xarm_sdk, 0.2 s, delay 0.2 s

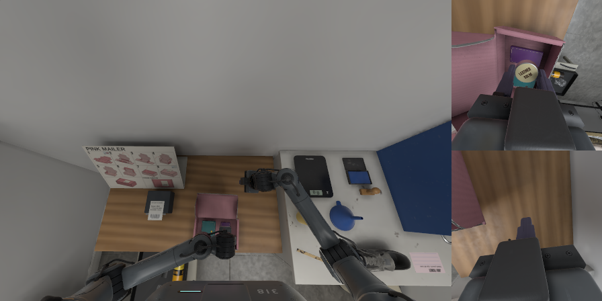R 362 -84 936, 15 30 -94, 99 -5 14, 0. L 123 5 905, 3 1 -100, -100 6 -3, 48. Base. Head 0 69. Camera 216 0 1748, 36 0 -93, 0 -100 0
right.set_servo_cartesian([362.2, -83.8, 936.3, 171.5, -17.9, 89.8])
right.set_gripper_position(0)
left.set_servo_cartesian([122.8, 5.3, 904.8, -178.3, 0.4, -93.2])
left.set_gripper_position(431)
base.move(0.0, 0.0, 0.0)
head.move(-0.1, 68.8)

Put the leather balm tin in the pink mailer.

right.set_servo_cartesian([362.5, -84.5, 936.4, 171.5, -17.8, 89.8])
left.set_servo_cartesian([124.6, 5.3, 888.1, -178.3, 0.4, -93.2])
left.set_gripper_position(396)
base.move(0.0, -0.2, 0.0)
head.move(0.0, 68.8)
